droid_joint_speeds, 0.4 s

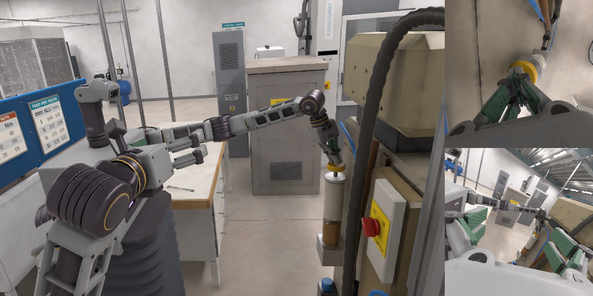R joints 26 56 33 117 -40 83 -30, 362 -320 1535, 20 98 -7, 97 -19 16, 112. L joints 91 22 -65 55 -114 91 -37, 809 187 1274, 37 -3 -93, -85 -41 -33, 0. Torso joints 463. Camera 520 -848 1729, -11 93 -36, 99 9 -8

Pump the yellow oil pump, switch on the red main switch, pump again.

[0.01, 0.01, -0.02, -0.01, 0.00, -0.01, 0.00, 0.00, -0.13, 0.04, 0.02, 0.08, -0.06, -0.07, 0.03, 1.00, -0.004]
